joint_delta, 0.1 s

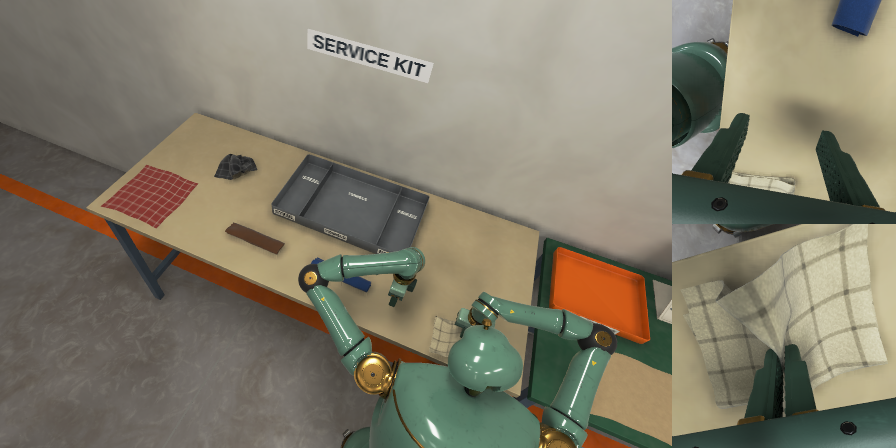R joints 130 16 -98 114 -100 96 -112, 421 -13 56, -1 0 -100, 5 100 0, 5. L joints 134 60 -86 125 163 -131 24, 420 251 144, 1 1 -100, 100 -3 0, 60. Torso joints 155. Base. Camera -253 277 1287, 59 18 -78, 37 -93 7

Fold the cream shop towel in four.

R528499517480525527471502 L499500500500499500500500 B500500500
